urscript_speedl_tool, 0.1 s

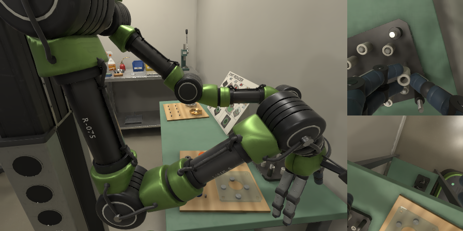R 279 344 306, 17 98 0, -84 15 -51, 126, tips 0 -75 146, 12 74 147, -12 74 147. L 448 440 604, -4 100 3, 93 5 -36, 6, tips 0 13 145, 12 -11 147, -12 -8 146. Base. Camera 515, -1 41 91, 100 3 0

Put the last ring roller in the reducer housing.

speedl(in_tool([0.000, 0.000, 0.000, 0.00, 0.00, 0.00]), a=5) # right
rq_move(0) # right
set_thumb([0.000, 0.000, 0.000]) # right
set_index([0.000, 0.000, 0.000]) # right
set_middle([0.000, 0.000, 0.000]) # right
speedl(in_tool([-0.001, 0.002, 0.016, 0.00, 0.03, 0.00]), a=5) # left
rq_move(255) # left
set_thumb([0.000, 0.000, 0.000]) # left
set_index([0.000, 0.000, 0.000]) # left
set_middle([0.000, 0.000, 0.000]) # left
set_base([0.000, 0.000, 0.00])
